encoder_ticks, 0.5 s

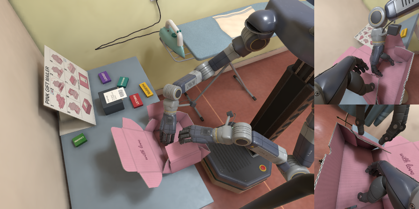R joints 23 42 -47 75 51 -73 -37, 557 -68 17, 4 -2 -100, 49 87 1, 67, tips 15 7 124, 21 88 125, 4 89 125, -12 90 122, -27 91 109. L joints 37 30 -62 109 28 -60 0, 514 25 120, 34 -20 -92, -72 57 -39, 44, tips 18 -20 125, 21 -78 125, 4 -78 125, -13 -79 122, -27 -81 109. Torso joints 543. Base. Camera 773 357 954, -20 -55 -81, -92 38 -3
2309,2527,1510,2906,2626,1216,1624,67,15,7,124,21,88,125,4,89,125,-12,90,122,-27,91,109,2465,2389,1342,3294,2364,1360,2046,44,18,-20,125,21,-78,125,4,-78,125,-13,-79,122,-27,-81,109,543,0,0,2048

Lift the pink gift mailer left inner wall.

2304,2527,1503,2890,2616,1216,1625,69,15,6,125,21,89,126,4,89,125,-12,90,122,-27,91,109,2641,2436,1387,3326,2581,1289,1898,48,15,-15,124,21,-79,125,4,-79,125,-13,-78,122,-27,-81,109,542,0,0,2048
